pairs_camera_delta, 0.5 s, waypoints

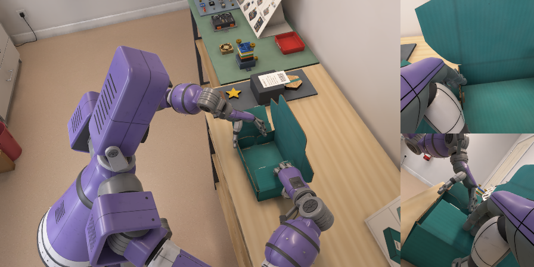R 262 162 1069, 0 24 97, -24 -94 23, 47, tips 15 15 124, 21 78 125, 4 77 125, -13 79 122. L 185 22 1224, 28 88 38, -91 37 -18, 96, tips 15 14 122, 21 -106 124, 4 -110 124, -12 -109 120. Base. Camera 1898, -10 -63 -77

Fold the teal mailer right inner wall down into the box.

R: position x=+5 y=-8 z=+17 rotation rx=+0.0 ry=+0.1 rz=+0.1 grip=+1 thumb thumb_x=+0 thumb_y=+0 thumb_z=+0 index index_x=-1 index_y=+0 index_z=+0 middle middle_x=+0 middle_y=+2 middle_z=+0 ring ring_x=+0 ring_y=+0 ring_z=+0 | L: position x=+1 y=+3 z=+3 rotation rx=-0.6 ry=-0.7 rz=+0.7 grip=-4 thumb thumb_x=+1 thumb_y=+0 thumb_z=+0 index index_x=-8 index_y=-10 index_z=-7 middle middle_x=+6 middle_y=+14 middle_z=+2 ring ring_x=+0 ring_y=+0 ring_z=+0 | base forward=+0 left=+0 turn_left=+0.0
